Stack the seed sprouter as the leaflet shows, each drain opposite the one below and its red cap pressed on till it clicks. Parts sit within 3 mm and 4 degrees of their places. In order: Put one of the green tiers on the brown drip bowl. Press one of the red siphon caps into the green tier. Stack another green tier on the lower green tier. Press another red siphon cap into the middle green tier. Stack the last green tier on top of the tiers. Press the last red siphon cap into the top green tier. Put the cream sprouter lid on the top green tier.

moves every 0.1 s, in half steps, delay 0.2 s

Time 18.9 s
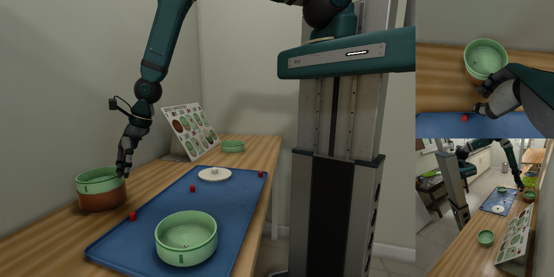C512 R435552388503587451430537561021t515529624i524565626m507565625e497418400

R516522464534428525500
R516524465534434525500
R517528467531442524500
R512532471527450524500
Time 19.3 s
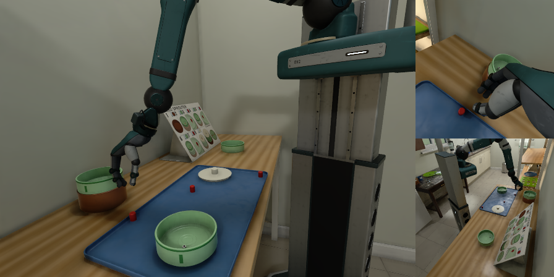C512 R439557382506597477403511520021t515529624i524565626m507565625e496422395

R512536476523460519500
R509536484515474511500
R504530490509486507500
R502518495
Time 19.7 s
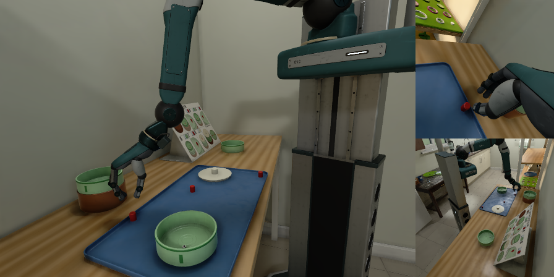C512 R441564377496600496401495486021t515529624i524565626m507565625e495429391

R502506499501498502500
hold
R500500500
R500502500
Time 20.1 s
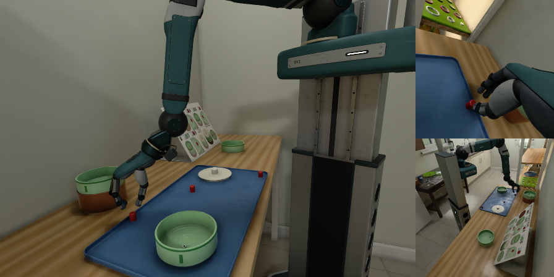C512 R441567376493600499402493481021t515529624i524565626m507565625e495432390

R499512498
R497522499
R497528499
R500528500t500505500i500494500m500495500
